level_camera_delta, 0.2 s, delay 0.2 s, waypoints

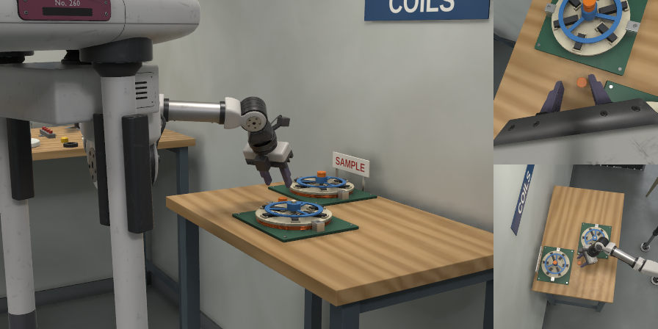R 80 382 1683, 29 83 48, 86 -1 -51, 48. Base. Camera 441, 0 20 98, 100 0 0

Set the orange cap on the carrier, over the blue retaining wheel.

R500518508500499500500 B500500500
